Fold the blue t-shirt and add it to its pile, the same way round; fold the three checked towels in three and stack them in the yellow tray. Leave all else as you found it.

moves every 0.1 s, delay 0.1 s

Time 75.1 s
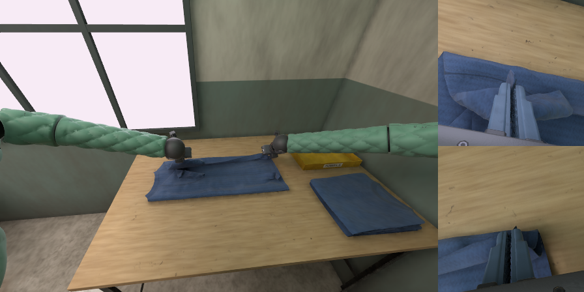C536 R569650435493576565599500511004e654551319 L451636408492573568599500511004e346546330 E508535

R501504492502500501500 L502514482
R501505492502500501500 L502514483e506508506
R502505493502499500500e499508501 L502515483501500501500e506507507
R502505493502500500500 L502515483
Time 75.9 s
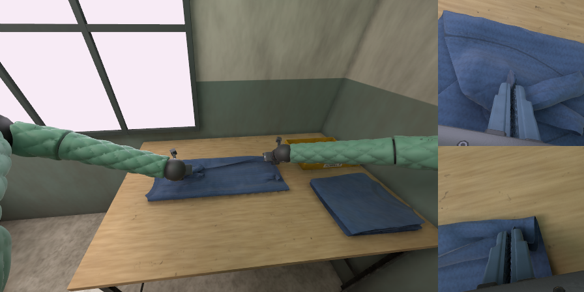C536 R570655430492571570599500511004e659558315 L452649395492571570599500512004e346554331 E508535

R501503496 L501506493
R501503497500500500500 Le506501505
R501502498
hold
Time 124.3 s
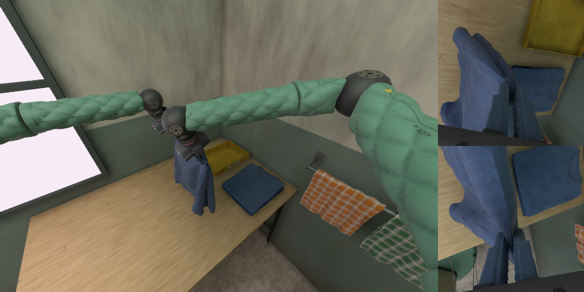C536 R485606366529593523572463558009e593534349 L449607410529593524572463558007e335551317 E508535

hold
R501499499
hold
hold
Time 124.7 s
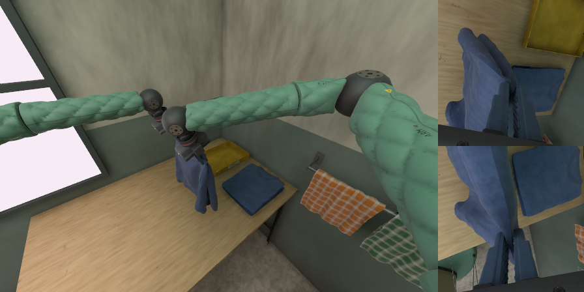C536 R485607366529593523572463558009e593534349 L449607410529593524572463558007e335551317 E508535

hold
hold
hold
hold
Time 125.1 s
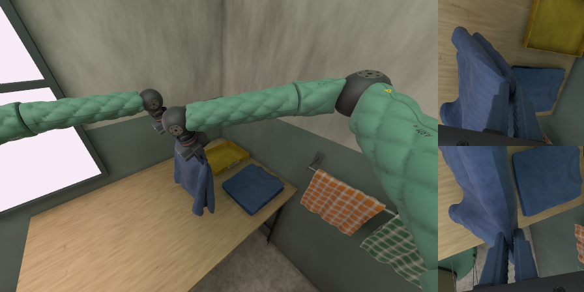C536 R485607366529593523572463558009e593534349 L449607410529593524572463558007e335551317 E508535

hold
hold
hold
hold
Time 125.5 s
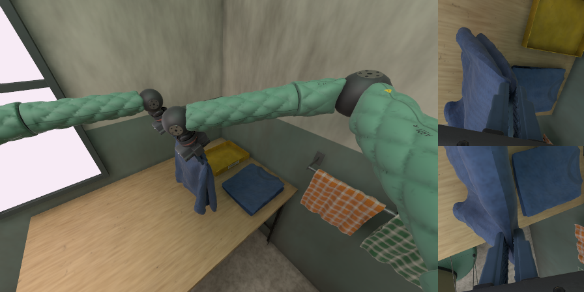C536 R485607366529593523572463558009e593534349 L449607410529593524572463558007e335551317 E508535

hold
hold
hold
hold
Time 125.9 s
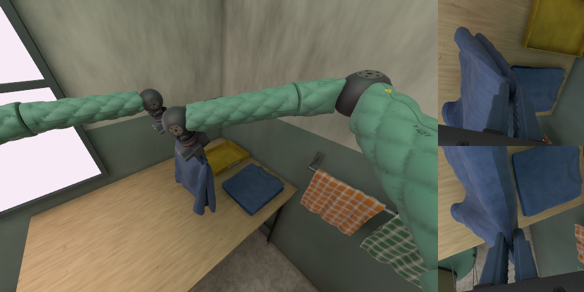C536 R485607366529593523572463558009e593534349 L449607410529593524572463558007e335551317 E508535

hold
hold
hold
hold
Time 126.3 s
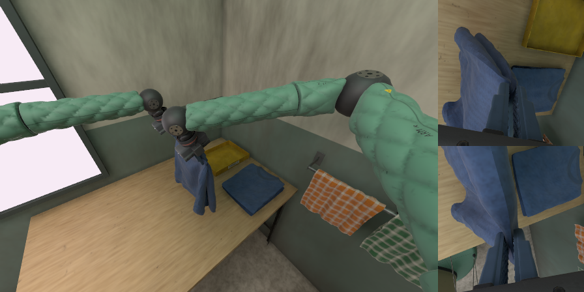C536 R485607366529593523572463558009e593534349 L449607410529593524572463558007e335551317 E508535

hold
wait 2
R503498499 L504497499
R506498499 L506497499
R510498500501500500500 L510498500
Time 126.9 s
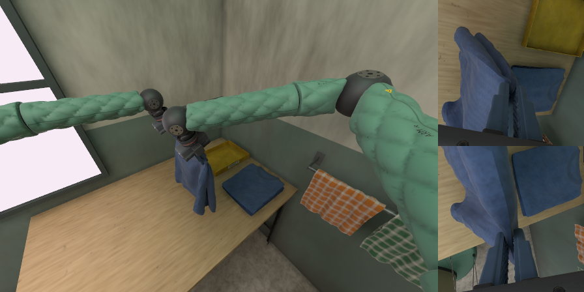C536 R485606366529593523572463558009e594534349 L450606410529593524572463558007e336550317 E508535

R514498501 L514498501501500499500
R519497502501500499500e511499497 L519497502
R522497503e512498496 L522497503501500499500
R526497504501500498500 L527497504502500498500
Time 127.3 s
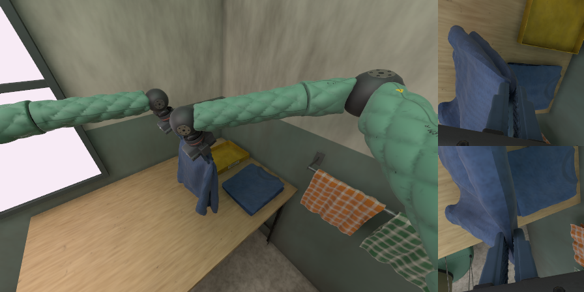C536 R492606368530592524572461558009e599533348 L456606411530592524572461558007e338551320 E508535

R530498505502500498500 L530497505502500498500
R532497507502500498500 L533496507502500498500e522499523
R534497507502500498500 L535496507502500498500e524498524
R535497507502500498500 L535496507502500498500e525501524
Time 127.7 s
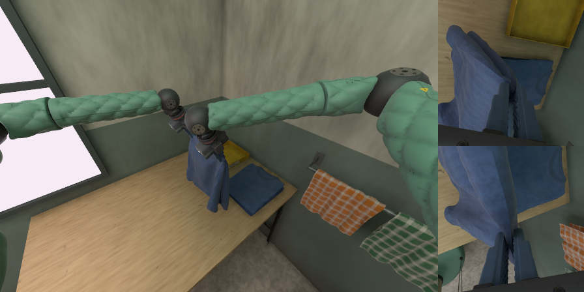C536 R504606371532591526571458557009e608531344 L469606415532591526571458557007e345550328 E508535

R534497508502500498500 L534497508502500498500e525503523
R533498508501500498500 L533497509502500498500e528503524
R533497509502500498500 L533497509502500498500e527504523
R533497510502500498500 L533497509502500498500e529504523
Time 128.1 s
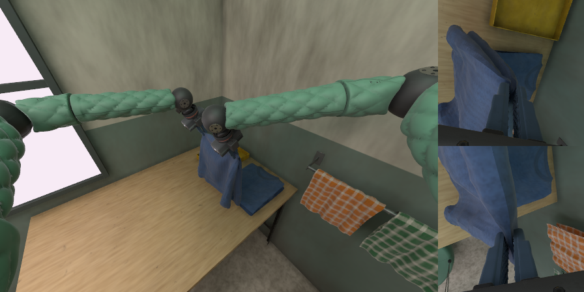C536 R518606375535590528570455556009e619530339 L482605419535589528570455556007e354549337 E508535

R533498510502500498500 L533498510502500498500e529504522
R532498510502500498500 L532497511502500498500e529505521
R532497511502500498500 L532497511502500498500e529505520
R531498512501500498500 L532498512502500498500e531504520
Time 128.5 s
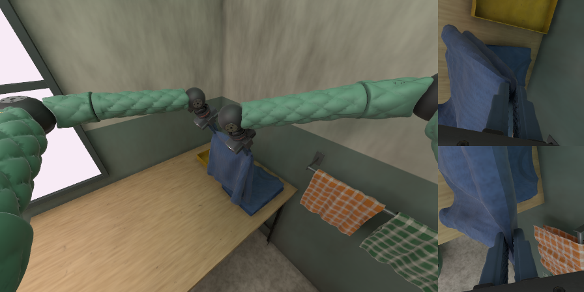C536 R531606381537588531568452555009e629530334 L496605424537588530569452555007e364549345 E508535

R531498513501500498500 L531499512502500498500e531505519
R532498514502500498500 L531498513502500498500e532507519
R531498513502500498500 L531498513502500498500e532507518
R531498513 L532498514501500498500e535504518
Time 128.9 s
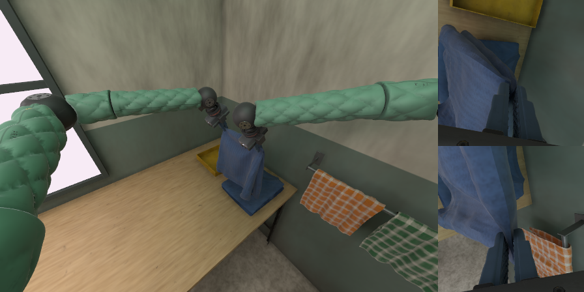C536 R544606387539586532567449554008e638530328 L509605430539586532567449554007e374550351 E508535

R532499513502500498500 L532498514501500498500
R532498514e512503491 L532497514502500498500
R531498515502500498500 L531498514
R530498515 L531498514502500498500
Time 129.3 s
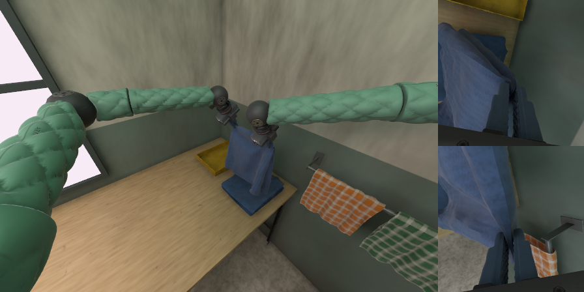C536 R557605394541585534566447553008e645530322 L522605437541585533566447553007e386550357 E508535

R530500514501500499500 L530498515
R530498515502500498500 L530498516502499498500
R529498516 L529499516502499498500
R528498516501500498500e505504496 L528499516502500498500e537508512
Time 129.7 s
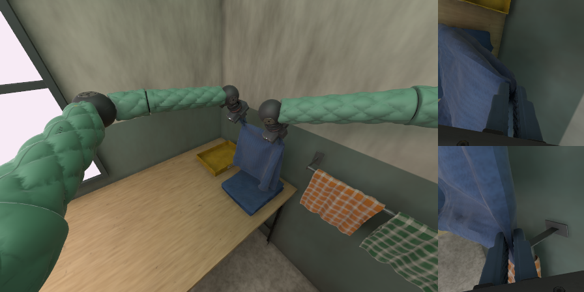C536 R570606401543583535564444553008e651531317 L535605445543583535565445552007e399551363 E508535

R528498517501501498500e504503497 L527498517502500498500e538507511
R526498517502500498500e503505499 L527497517502500498500e541509508
R526499518502500498500e502506500 L526498517
R526499519e501507501 L526498519502500498500
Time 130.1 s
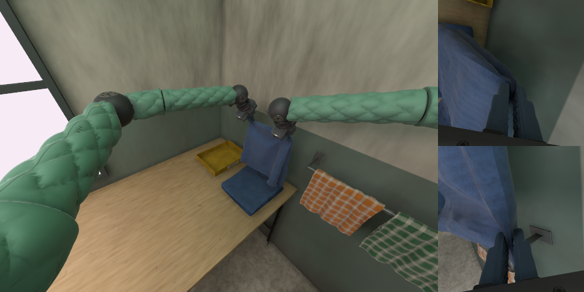C536 R582606409545582537563442551008e655531313 L547606453545582536564442551007e411552366 E508535

R525499519501500499500e500507502 L525499520
R523501519502500498500e499507503 L523501519502500498500
R523501518 L523501518
R520501516 L519502515
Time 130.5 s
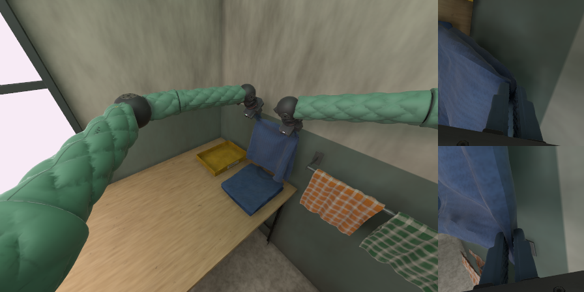C536 R593607418546580538562440550008e656532311 L558606462546580538563440550007e425554369 E508535

R517500513501500499500 L517501512501499498500
R513500510 L513500510
R510500507501500499500 L510500507501500499500
R506499505501500499500 L506499505
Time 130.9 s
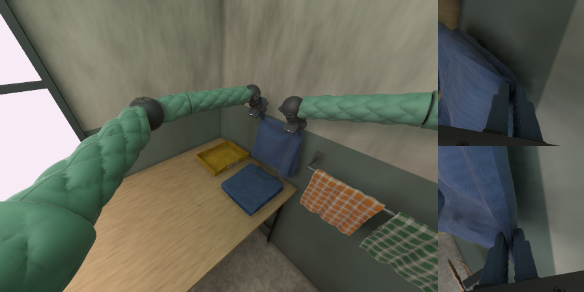C536 R600608424547580538562439550008e657534310 L565608467547579538562439550007e435557369 E508535

R503499503 L504499502
hold
R499498499
L498498499501500499500
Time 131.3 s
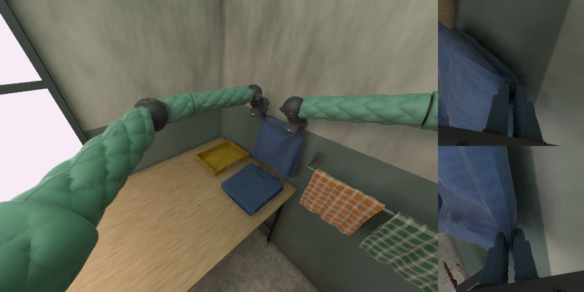C536 R602608425547579539562439550008e657534310 L567608469547579538562439550007e439558369 E508535

hold
hold
hold
hold
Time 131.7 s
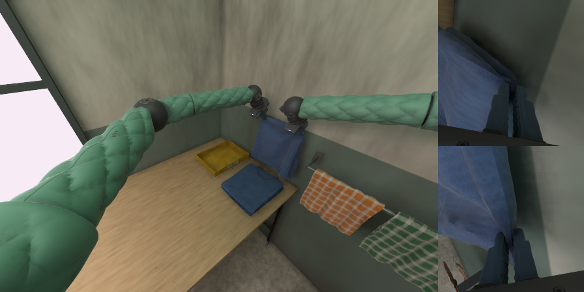C536 R602608425547579539562439550008e658534310 L567608469548579539561438549007e438559369 E508535

R498498498 L498497498
R496497498 L496497498
L495497498
hold
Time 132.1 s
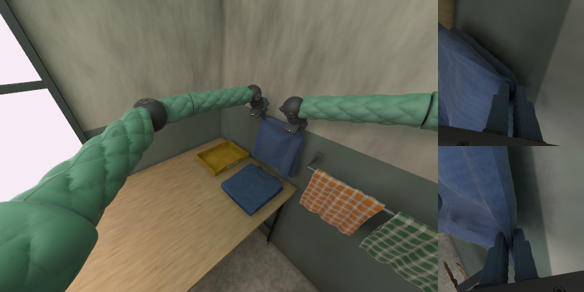C536 R601608425547579539562439550008e657534311 L566608469548579539561438549007e438559369 E508535

hold
hold
hold
hold
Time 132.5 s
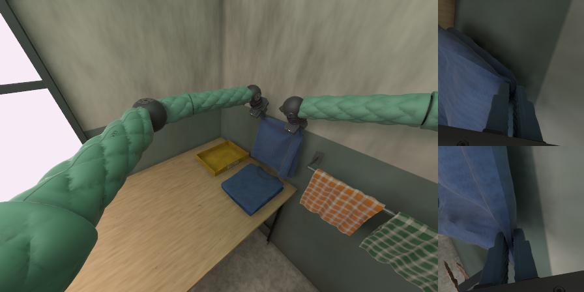C536 R601608425547579539562439550008e657534311 L566608469548579539561438549007e438559369 E508535

hold
hold
hold
hold
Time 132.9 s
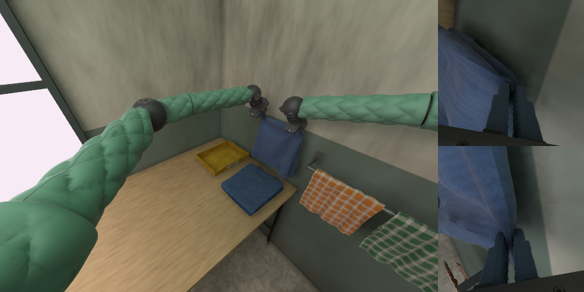C536 R601608425547579539562439550008e657534311 L566608469548579539561438549007e437559369 E508535

hold
hold
hold
hold
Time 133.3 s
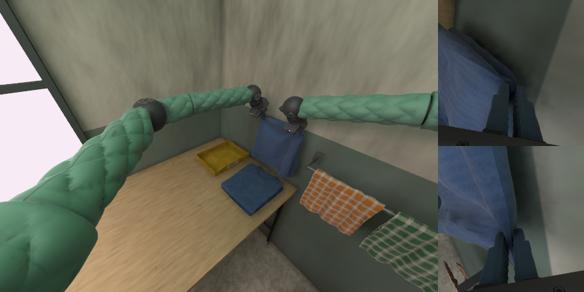C536 R601608425547579539562439550008e657534311 L566608469548579539561438549007e437559369 E508535

hold
hold
R498501499 L498501499
R497504499 L498504500
R497510500e492506510 L497509500e515511501
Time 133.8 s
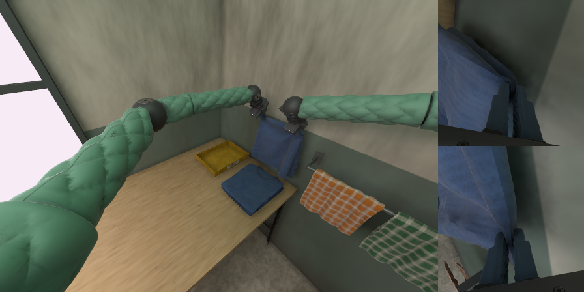C536 R601609425547579539562439550008e657535311 L566608469548579539561438549007e437559369 E508535

R497515501e491510512 L496513501
R496518500501500499500e491515513 L495517501500499500500
R495520499e491516513 L496520500
R495521498e491514512 L496521498
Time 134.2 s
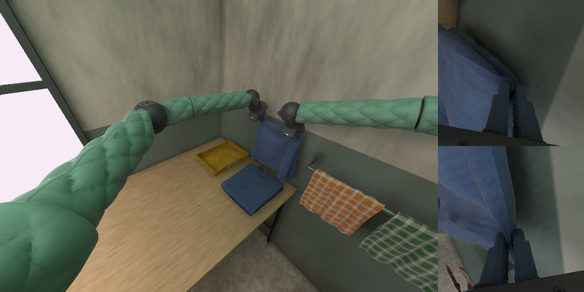C536 R601615426548579539562438549008e656537313 L565615470548579539561439550007e438561369 E508535

R496520497 L495521497
R495520496 L494520496
R493520495 L494520495
R492518494 L493518494
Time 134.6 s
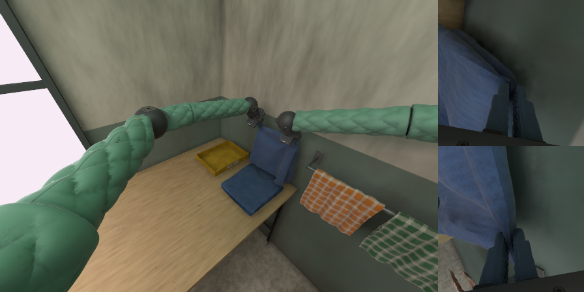C536 R599625425548579539561438549008e655541314 L564625469548579539561439550007e437566369 E508535

R492517493 L491518493
R490515492500500499500 L489514492e502513499
R487514490 L487514489
R485513488 L485512488501500499500
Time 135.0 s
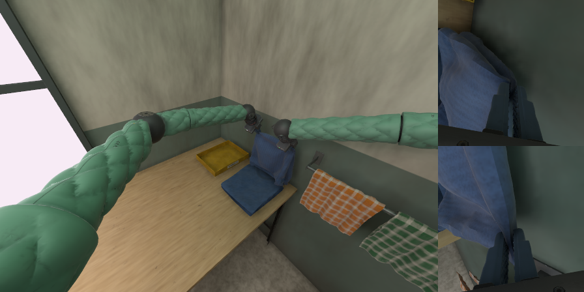C536 R596633423548578539561438549008e654545316 L561633467548579539561439550007e433570369 E508535

R484512487e489508511 L484513487
R483513486e488509512 L483513486
R483512487501500499500 L484512486
R484512487 L484512487500500499500
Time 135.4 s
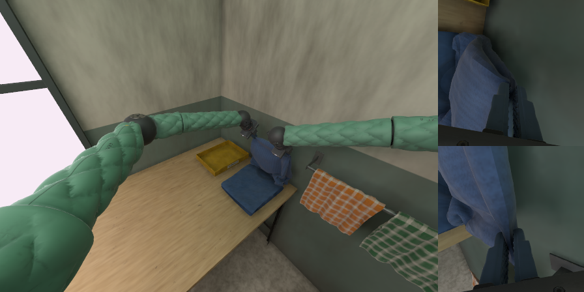C536 R590639418549578539561438549008e652547319 L555639462548578540561438549007e425572368 E508535

R485513487 L485513487
R486514488 L485513488501500499500e492511497
R485514488 L486513488
R485514488 L484514488
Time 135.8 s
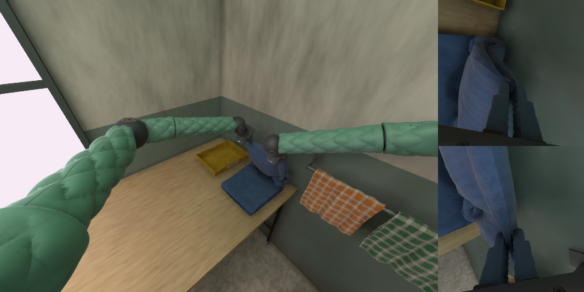C536 R584646413549578540560437549008e650551321 L549645457549578540560437549007e417575366 E508535

R485514488500500499500 L485515488
R486513489501500499500 L485513489
R486514488 L486514488
R486514488e487511511 L486514488e495511497
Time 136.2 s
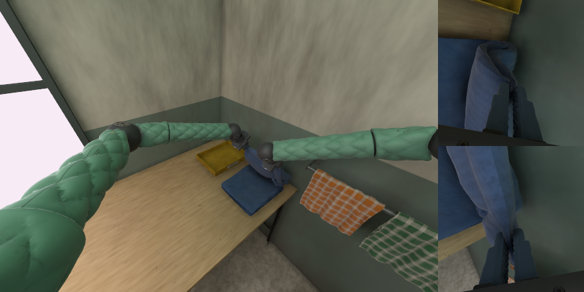C536 R578652408549577540560436548008e647555324 L543652452549577540560437549007e410579365 E508535

R486514488 L486514488500500499500e493511496
R487512490500500499500 L486512490501500499500e495511497
R488511490 L488512489
R491507493 L491507493
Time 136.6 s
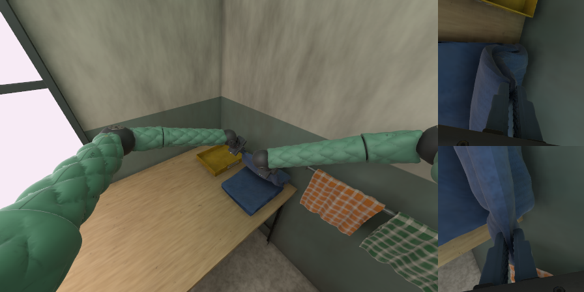C536 R573659404550577541559436548008e644558326 L538659448550577540560436548007e405581363 E508535

R494505495 L495504494
L498501496
hold
hold
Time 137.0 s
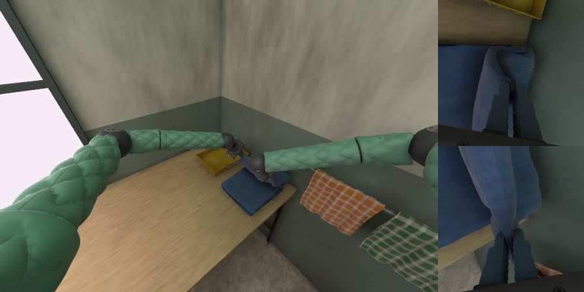C536 R571662402550577540559436548008e643560328 L535662446550577541560436548007e402583362 E508535

hold
hold
hold
L500499499
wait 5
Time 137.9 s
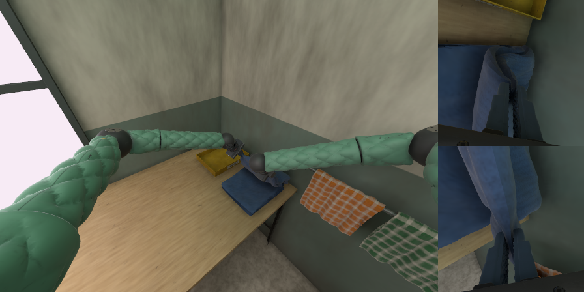C536 R571662402550577540559436548008e643560328 L535662446550577541560436548007e402583362 E508535

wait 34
R498500497 L498501497
R495503495 L495503495
R492506492501500499500 L491506492
R489509491 L488509491501500499500
R486512489 L486511489
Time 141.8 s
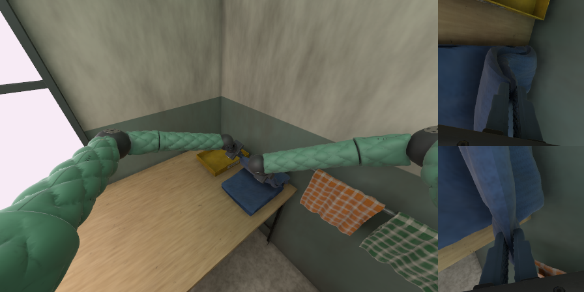C536 R569664401550576541559435548008e641562328 L534664444550577541560436548007e400584361 E508535

R484514487501500499500 L485513487501500499500e492510495
R484513487 L485513487501500499500
R485513487 L484514487
R485514486e485513509 L485513487500500499500
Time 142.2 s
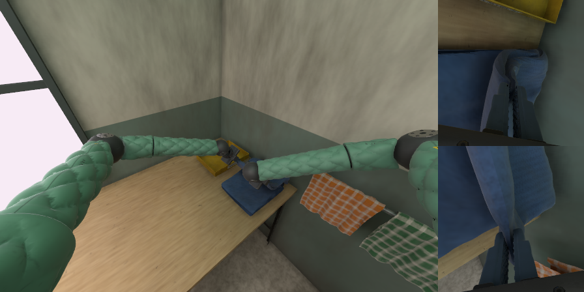C536 R563669396551575542558434547008e638567331 L528670440551576542559435547007e394587358 E508535

R485514486501500499500 L485513487
R486512488 L486513487501500499500
R485513487 L485514487501500499500
R485513487 L485514486501500499500
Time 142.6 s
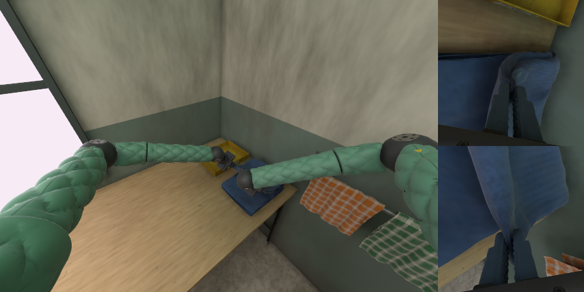C536 R557676391552574542558433547008e633571334 L522676435551575542558434547007e388592354 E508535

R485513487501500499500 L485513486e494509495
R486513487 L485512487501500499500e493507495
R485513487501500499500 L485513486
R486512487e483514507 L486513486500500499500
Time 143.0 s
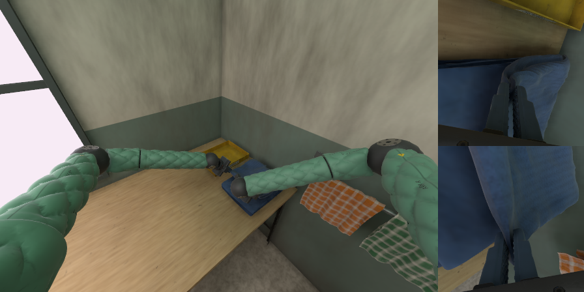C536 R551682386552574543557432546008e628577336 L515682430552574543557432546007e382595350 E508535

R485513487e482514507 L486512487501500499500
R486513487500500499500e483515506 L486513486501500499500
R485513486501500499500e481517506 L485514487
R487511487 L486512488
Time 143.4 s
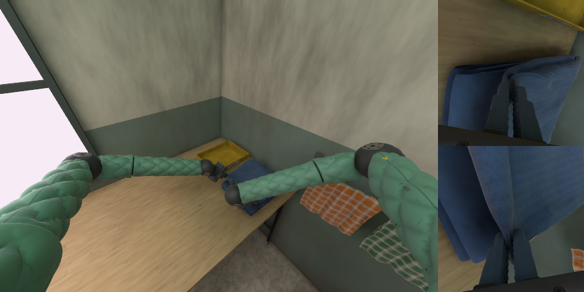C536 R545688381553573543556431546008e622582339 L509688424553573543556431546007e376600345 E508535

R488511488 L489510488501500499500
R492506492 L492506491
R495504494 L495504494
L499500497
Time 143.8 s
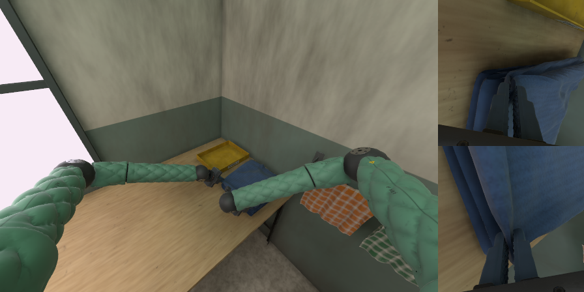C536 R540693376554572544556431545008e617587340 L504693420554572544556430545007e371604341 E508535

L500500498
hold
hold
hold
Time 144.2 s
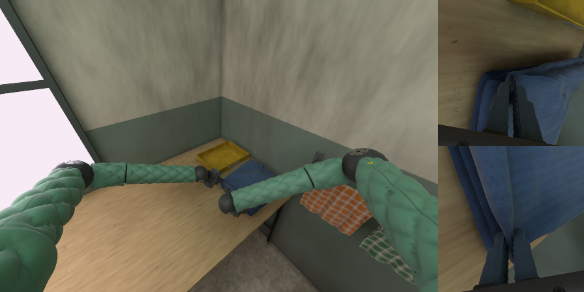C536 R539694376554572544556431545008e617588340 L503694420554572544556430545007e371604340 E508535

hold
R501499499
L502499499
hold
hold
L501498498
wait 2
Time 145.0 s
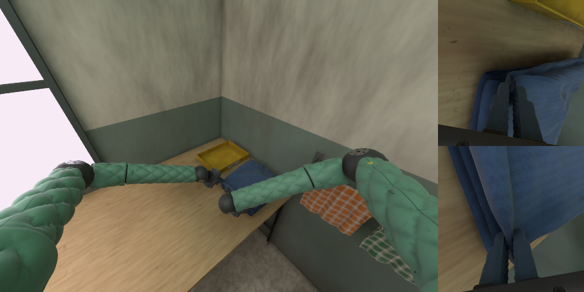C536 R539694376554572544556431545008e617588340 L504694420554572544556430545007e371604341 E508535

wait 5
R500502497500501499500 L500502496
R499505495 L499505494
R499506494 L498506494
R499505494501500500512 L498505494500500500513
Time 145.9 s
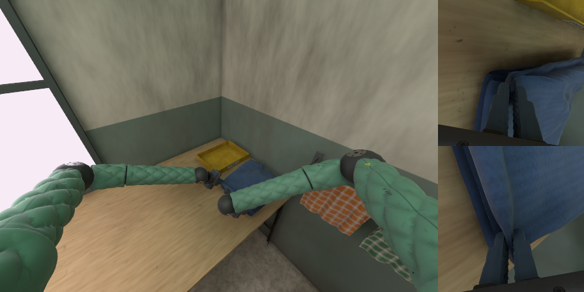C536 R539695375555572543556430545008e616589340 L503695419554572544556430545007e371605340 E508535

R499503495
R499501497500500500532 L499500497500500501531
R499498498 L499498497
R499497497 L499497497500500500500
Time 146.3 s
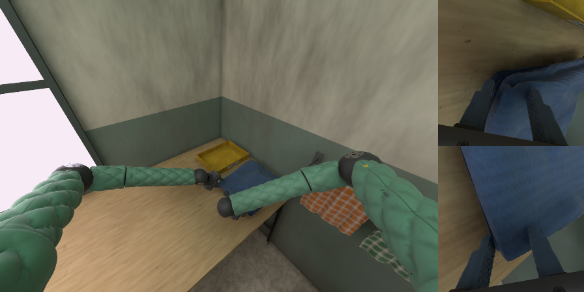C536 R538697374555571544556430545040e615591340 L502697418554572544556431545041e370606339 E508535

hold
L500498498
R500499499
hold
hold
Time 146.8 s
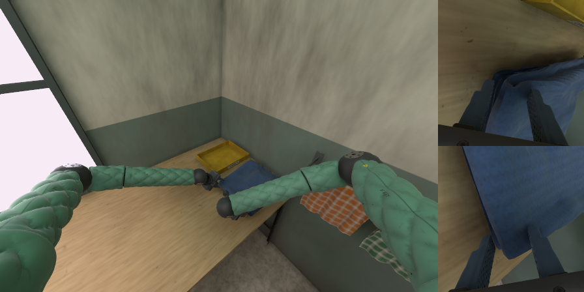C536 R538696373555571544556430545040e615591340 L502696417554572544556430545041e369606339 E508535

R500497498 L500497497
R498495496 L498495496
R494492494 L495491494
R490488491e492496504 L492487491e495489502
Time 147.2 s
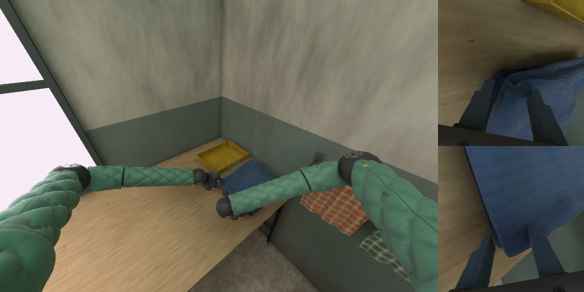C536 R537696373555571544556430545040e614591340 L501695417554572544556431545041e369606338 E508535

R486483489500499501500 L488483488e490486499
R484480487 L485480486
R485477483499500501500 L483478483499500501500
R487475477498500502503 L481475482498500502503
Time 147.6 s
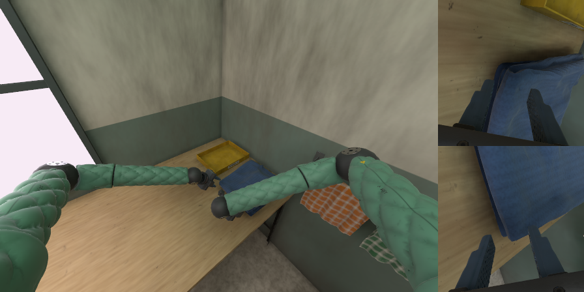C536 R531688368554572544556431545040e612589342 L495688412554572544556431545041e362601335 E508535

R491473472498500502500 L480473479498500502500
R494472467498500502504e503493500 L480471476498501502500e481476492
R498471465498501502500e505489500 L479471475498501503500e480475491
R501471466498500503500e502476504 L479470476498500503500e481477489
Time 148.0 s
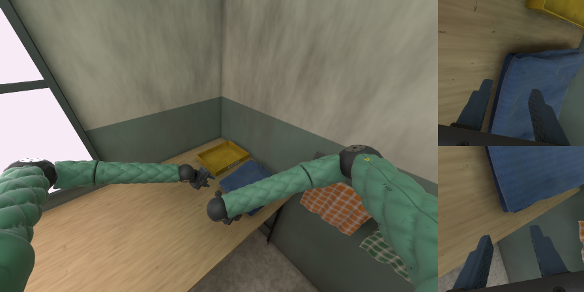C536 R527677356551575542558434548044e613586342 L487677403552575542558433547044e352593330 E508535

R504473469e500472505 L480474475e482482487
R506474472500501501504e498474504 L480474475499500501504
R508476473500501500500e499476503 L481475475
R510477474e496466505 L483476475
